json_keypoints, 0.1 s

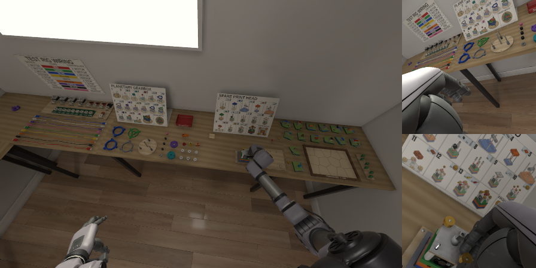R 404 -488 104, 0 0 -100, 74 -67 0, 13, tips 15 33 125, 22 60 126, 5 62 126, -11 40 66, -27 38 59. L 369 320 271, 0 0 -100, -100 0 0, 96, tips 15 12 123, 26 -105 124, 5 -106 125, -16 -106 122, -40 -102 103. Base. Head -28 58. Camera 221 -32 961, 47 -25 -85, -47 -88 0
{"right": {"points": [403.2, -488.6, 223.9, 391.5, -477.4, 103.9, 415.7, -499.4, 103.9], "thumb": [15.1, 33.2, 124.5], "index": [21.6, 60.2, 126.1], "middle": [5.0, 61.7, 125.6], "ring": [-11.3, 40.4, 66.2], "little": [-27.1, 37.7, 59.3]}, "left": {"points": [369.3, 319.6, 391.2, 311.3, 319.6, 271.1, 427.3, 319.6, 271.2], "thumb": [15.0, 12.0, 123.1], "index": [25.9, -105.4, 124.4], "middle": [5.0, -106.2, 125.3], "ring": [-16.1, -106.3, 121.7], "little": [-39.7, -102.0, 103.2]}, "base": [0.0, 0.0, 0.000], "head": [-0.488, 1.013]}

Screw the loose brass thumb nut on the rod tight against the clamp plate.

{"right": {"points": [403.0, -488.5, 223.8, 395.9, -481.5, 103.8, 410.7, -494.9, 103.8], "thumb": [15.6, 39.5, 122.0], "index": [21.6, 56.3, 124.0], "middle": [5.0, 55.6, 123.7], "ring": [-11.3, 40.4, 64.2], "little": [-27.1, 37.7, 57.8]}, "left": {"points": [369.3, 319.6, 390.9, 311.3, 319.6, 270.9, 427.3, 319.6, 270.9]}}
